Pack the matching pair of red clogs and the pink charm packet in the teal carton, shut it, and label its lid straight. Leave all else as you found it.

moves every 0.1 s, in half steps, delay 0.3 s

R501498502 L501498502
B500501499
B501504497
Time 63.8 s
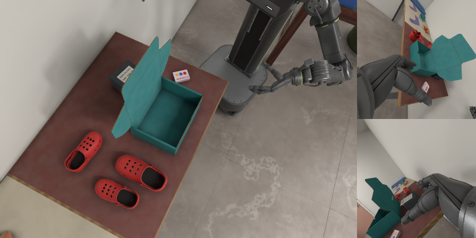C568 R488690470523518404404488475081t513490603i518589604m503590605r489590602l476588586e549737543 L586687371417516554544458579081t513510603i518411604m503411605r489410602l476412586e688712397

B502508494
B504512492
B505515489
B506519486
B507523482
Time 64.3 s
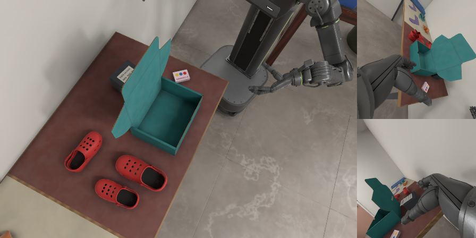C568 R489690469521518404404489476081t513490603i518589604m503590605r489590602l476588586e551737542 L586686369418516555545458579081t513510603i518411604m503411605r489410602l476412586e688712393

B508527480
B509531477
B510535475
B512538472
B513541469
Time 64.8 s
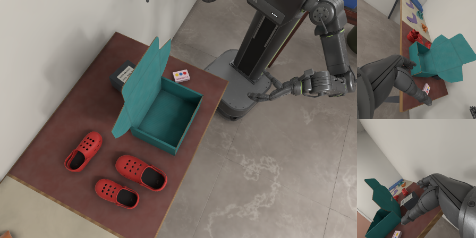C568 R494690467515518403402489483081t513490603i518589604m503590605r489590602l476588586e561737535 L584686361422516561550458576081t513510603i518411604m503411605r489410602l476412586e688712378

B514544467
B515547465
B516550463
B517553460
B518556458
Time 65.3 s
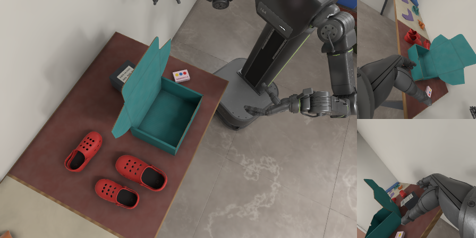C568 R502690462504518402401489494081t513490603i518589604m503590605r489590602l476588586e577737522 L580687346430516569558458569081t513510603i518411604m503411605r489410602l476412586e685712351

B518558456
R502500499 B519560455
B520562453
B522565451
B522567450
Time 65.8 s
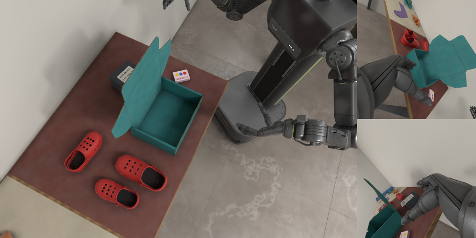C568 R513690454488518402401488510081t513490603i518589604m503590605r489590602l476588586e596737502 L572687327441516579569458559081t513510603i518411604m503411605r489410602l476412586e676712316

B523568449
B523569448
B524571447
B524572446
L502500499 B524573445
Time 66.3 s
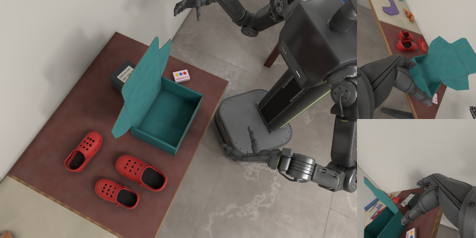C568 R525690440469518407405488530081t513490603i518589604m503590605r489590602l476588586e614737474 L556687305459516590579458544081t513510603i518411604m503411605r489410602l476412586e658712277

B524574444
B525574444
B525574444
B525574445
B525574444
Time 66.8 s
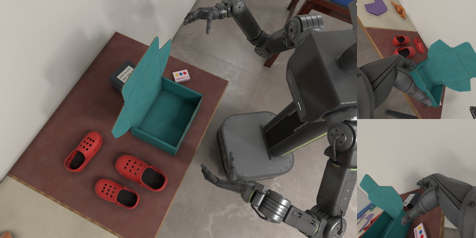C568 R533690427452518414412488546081t513490603i518589604m503590605r489590602l476588586e628737440 L539687287476516596586458529081t513510603i518411604m503411605r489410602l476412586e632712238

B525574444
B525574445
B524573446
B524571446
B523570447
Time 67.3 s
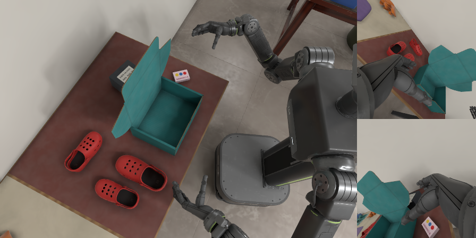C568 R539690410436518426424488563081t513490603i518589604m503590605r489590602l476588586e634737404 L516687272496516599590458511081t513510603i518411604m503411605r489410602l476412586e597712205

B523569448
B522568449
B522566450
B521564452
B520562454
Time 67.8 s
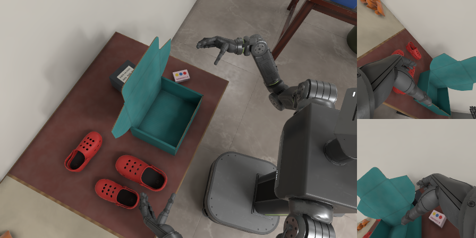C568 R541690393422518439437488577081t513490603i518589604m503590605r489590602l476588586e634737369 L493687263515516598590458493081t513510603i518411604m503411605r489410602l476412586e558712181

B519560455
B519557457
B518555459
B517552461
B515549463
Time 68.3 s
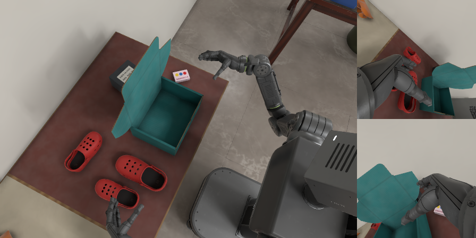C568 R540690377413518455452488587081t513490603i518589604m503590605r489590602l476588586e627737339 L468687258533516593588458477081t513510603i518411604m503411605r489410602l476412586e522712167

B514546466
B513543468
B513540470
B512537473
B510533476
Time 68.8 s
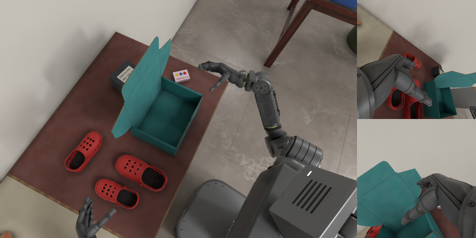C568 R538690367408518465463488592081t513490603i518589604m503590605r489590602l476588586e619737316 L453687257543516589584458466081t513510603i518411604m503411605r489410602l476412586e491712160

B508529478
B507526480
B507522483
B506518487
B504514490
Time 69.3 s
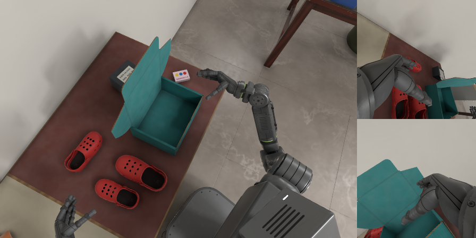C568 R536690360405518474471488595081t513490603i518589604m503590605r489590602l476588586e612737302 L441687258551516585581458459081t513510603i518411604m503411605r489410602l476412586e471712157

B503511492
B502507495
hold
hold
hold
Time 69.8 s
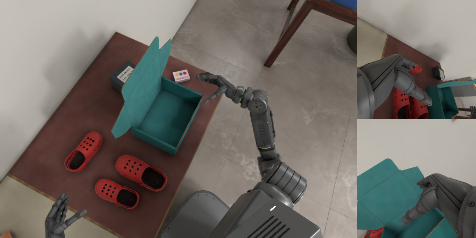C568 R535690357404518477475488596081t513490603i518589604m503590605r489590602l476588586e609737297 L436687258554516583579458456081t513510603i518411604m503411605r489410602l476412586e462712157

hold
hold
hold
L492514529498506510500
L484530562496512520500
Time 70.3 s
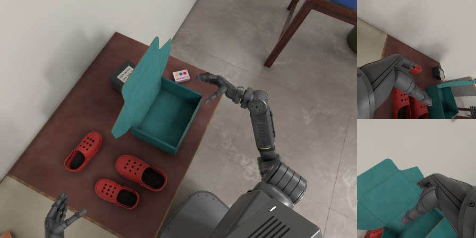C568 R535690357404518477475488596081t513490603i518589604m503590605r489590602l476588586e609737297 L436687259554516583579458456081t513510603i518411604m503411605r489410602l476412586e462712157

L471544595492518529500
L465552611487522533500
L463552619483524533500
L462550621479524530500
L461548624478524528500
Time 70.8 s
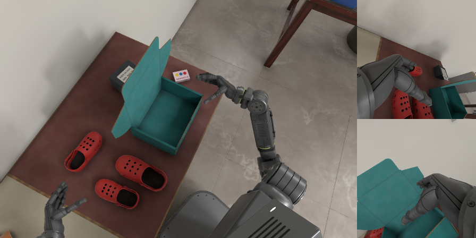C568 R534690357404518477475488596081t513490603i518589604m503590605r489590602l476588586e609737297 L432693271559526577580467450081t513510603i518411604m503411605r489410602l476412586e456713168

L461550624476522528500
L463552623476522528500
L466556617477520529500
L477558594478516528500
L491558567481512525500
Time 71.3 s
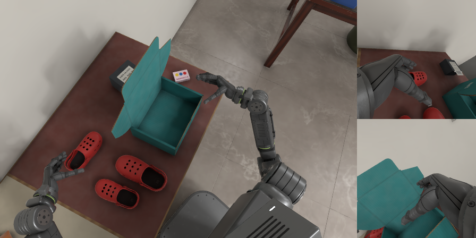C568 R535690357404518477475489596081t513490603i518589604m503590605r489590602l476588586e609737296 L423705297564549559576474440081t513510603i518411604m503410605r489410602l476412586e449708197

L499542534486508516500
L501522515
hold
hold
hold
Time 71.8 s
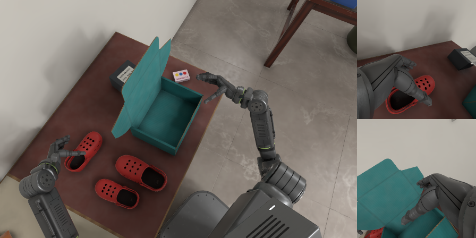C568 R535690358404518477475489596081t513490603i518589604m503590605r489590602l476588586e609737296 L420716310561565546573477436081t513510603i518411604m503410605r489410602l476412586e449703212

hold
hold
L503498496
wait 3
Rt500502501i500498501m500497500r500497500l500498501 L511514504494500510500
Rt500505501i500495501m500495500r500495500l500497502 L518532509487498520500
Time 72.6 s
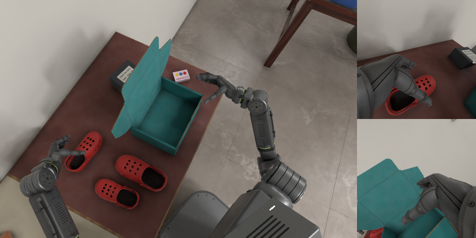C568 R535690358404518477475489596081t513490603i518589604m503590605r489590602l476588586e609737296 L420716310560565546574477436081t513510603i518411604m503410605r489410602l476412586e449703213

Rt500504501m500495500r500495500 L524554513483498524500
Rt500505500i500495500m500495500r500495500 L521566512486500520500
Rt500505500i500496500m500495500r500495500l500497502 L512570507491500513500
Rt500506501m500499500l500496502 L505564502
Rt500519501i500491501m500495500 L502544499
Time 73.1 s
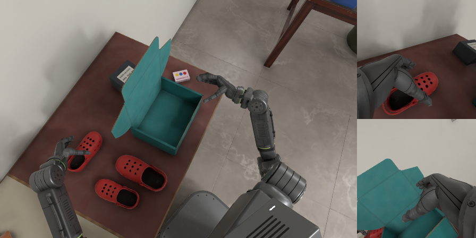C568 R535690358404518477475489596077t513494604i518583605m503584605r490584602l476585587e609737296 L423724312552575541577480439081t513510603i518411604m503410605r489410602l476412586e450705213

Rt500501500i500499500m500498500
hold
Rt500491499
hold
hold
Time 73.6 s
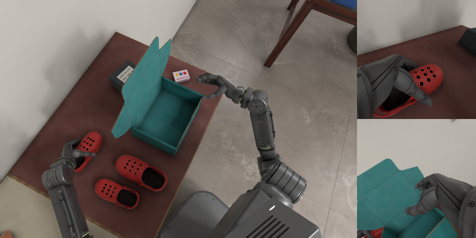C568 R535690358404518477475489596063t513503605i518578606m503580605r490581602l476581589e609737296 L424733313550577539577481439081t513510603i518411604m503410605r489410602l476412586e452708213

hold
R501498497
R503496496
hold
hold
R501498497
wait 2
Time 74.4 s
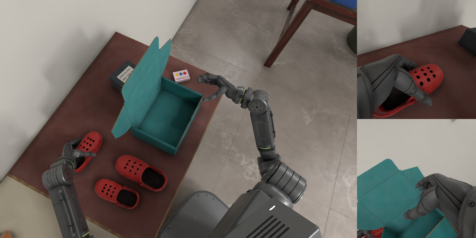C568 R535690357404518477475489596068t513499605i518580605m503580605r490581602l476581589e609737296 L424733313550577539577481439081t513510603i518411604m503410605r489410602l476412586e452708213

L501498497t500495501i500505501m500506500r500506500l500504502
Lt500489501i500511501m500511500r500511500l500508504
Li500512501m500512500r500512500l500508504
Lt500488500i500512500m500512500r500512500l500506503
Lt500488500i500511500m500512500r500512500l501507503
Lt500495500i500501500m500512500r500512500l501509502
Lt500494501m500499500r500500499l500506501
L501496497t500487500i500502500m500499499r500500499
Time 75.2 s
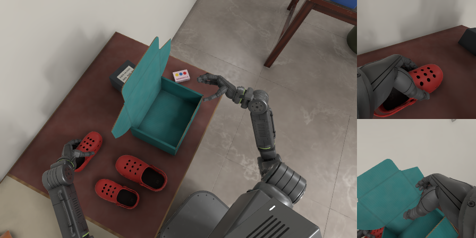C568 R535690357404518477475489596068t513499605i518580605m503580605r490581602l476581589e609737296 L424733313550577539577481439061t513499604i518425605m503425605r490426602l476422591e452708213

L501476497500498500500t499479500i500506500m500499499
L500456496500496500500t499482499i500508500m500504499r500502501l500499500
L498448483504488500500i500510500m500506500l500502500
L494452465509478500500m500507500
L493466432512470501500
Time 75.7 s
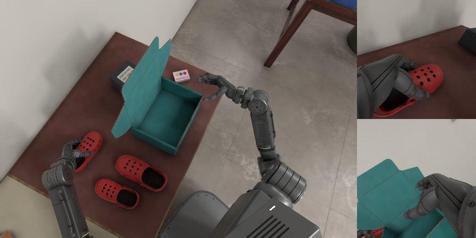C568 R535690357404518477475489596068t513499605i518580605m503580605r490581602l476581589e609737297 L424731312550577540577481439059t513496605i518424605m503424605r489426601l476427592e451707213

L493474403512468501500
L498478383513466503500
L503476376516466501500
L506478381521466501500
L506478390525468501500
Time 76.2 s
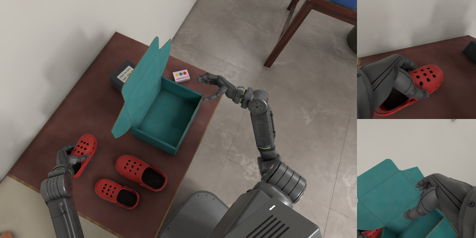C568 R535690357404518477475489596068t513499605i518580605m503580605r490581602l476581589e609737297 L422722299539574554588486455058t513497604i518426605m503425605r489427603l476429591e450711196

L506480403528470502500
L507482414530470503500e542508395
L505484424533472504500
L504486431533472504500
L504488440529476504500
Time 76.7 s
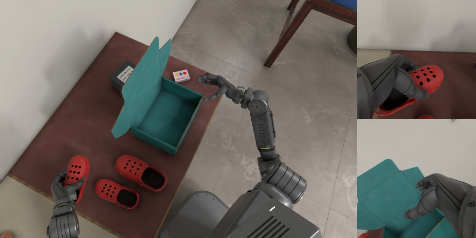C568 R535690357404518477475488596068t513499605i518580605m503580605r490581602l476581589e609737297 L423718279524565572596493474058t513497604i518426605m503425605r489427603l476429591e457714170

L504490454522482505500
L502494472515488504500
hold
hold
hold
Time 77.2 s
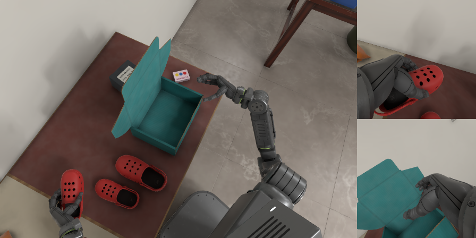C568 R535690357404518477475488596068t513499605i518580605m503580605r490581602l476581589e609737297 L423715266508549587600500491058t513497604i518426605m503425605r489427603l476429591e467718158

hold
R501496497 L501496497
R501486497e500488500 L501486497t499483499i499508500m501505499l501500500e497484499
R502472499e500474500 L502472499e497470499
R502456499e500458500 L502456499e497454499
R502442499e500448504 L502442499e496446502
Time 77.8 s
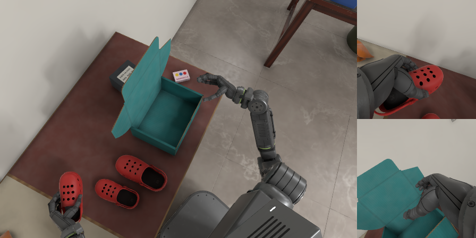C568 R535690357404518477475489596068t513499605i518580605m503580605r490581602l476581589e609737297 L423715265506547588600500493058t513497604i518426605m503425605r489427603l476429591e468718158

R502434499e500442509 L501432497e494442501
R502436499e499444507 L501434497e496442502
R502442499e499446503 L502440499e498444501
R502446499e500446500 L502446499e498446501
R501446497e500446500 L502448499e500448500
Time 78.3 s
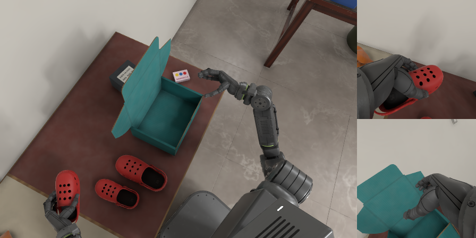C568 R535679357404518477475488596068t513499605i518580605m503580605r490581602l476581589e609726298 L423704265506547588600500493058t512496604i517426605m503425605r489427603l477429591e467707158

R501448497e500448500 L502448499e500448500
R502446499e500448500 L502446499e498448501
R502448499e500448500 L502446499e501448502
R502446499e500446500 L501446497e500448500
R502446499e500446500 L501446497e500448500
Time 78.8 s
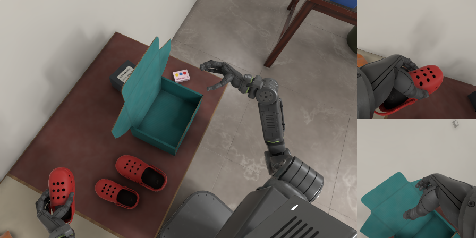C568 R535668357404518477475489596068t513499605i518580605m503580605r490581602l476581589e609715298 L423693266506547588600500493058t512496604i517426605m503425605r489427603l477429591e467696158

R502448499e499448498 L501448497e500448500
R502456499e498450492 L502456499t500483499r501502499l499501501e503450501
R501470497e499462489 L502470499e504462500
Re498480492 Le503480501
hold
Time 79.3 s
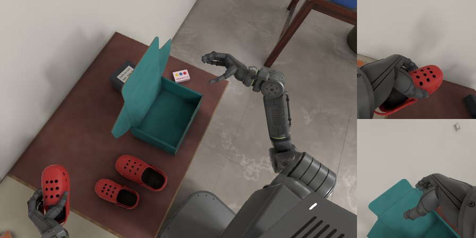C568 R535656357404518477475488596068t513499605i518580605m503580605r490581602l476581589e609704298 L422681265506547588600500493058t512496604i517426605m503425605r489427602l477428591e467685158

R502498499
Lr500502500l501500500
hold
R504498498
hold
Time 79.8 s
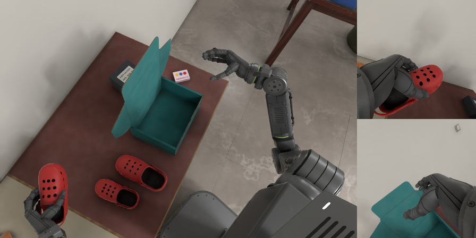C568 R535654357404518477475489596068t513499605i518580605m503580605r490581602l476581589e609701297 L422679266506547588600500493058t513497604i517426605m503425605r490427602l476428592e468683157

B499495502
B497487506
B494476510
B492466514
B490456518
B488448522
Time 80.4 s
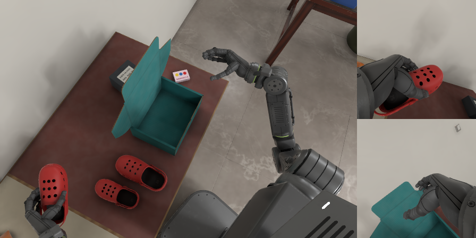C568 R535654358405519476474488596068t513499605i518580605m503580605r490581602l476581589e612701300 L424679265506547588600500494058t513496604i517426605m503425605r490427602l476428592e473683159

B487442524
B486437526
B486434528
B485432529
B485432528
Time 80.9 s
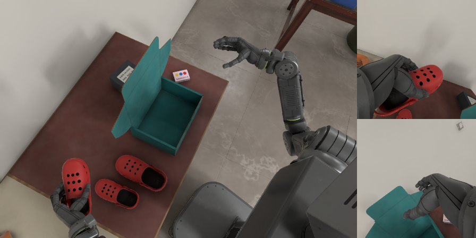C568 R549654374407518468466488593068t513499605i518580605m503580605r490581602l476581589e628701321 L446679272498547588600500502058t513496604i517426605m503425605r490427602l476428592e501683169

B485434527
B487438526
B488443524
B489449522
Lm500504500l502501500 B490458518
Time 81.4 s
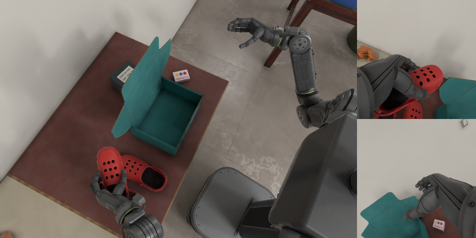C568 R562654394411518459456489589068t513499605i518580605m503580605r490581602l476581589e646701349 L470679282489547588599500512058t513496604i517426605m503425605r490427602l476428592e535683185

B492467514
B494477509
B497488505
hold
hold
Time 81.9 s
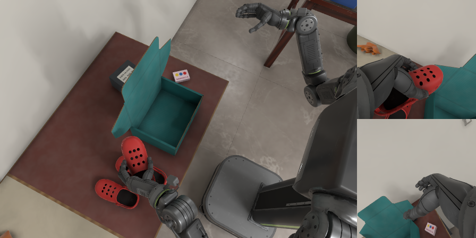C568 R568654406413518453451489587068t513499605i518580605m503580605r490581602l476581589e655701366 L483679288484547587598500518058t513496604i517426605m503425605r490427602l477428592e555682195

hold
Ll499501500
hold
hold
hold
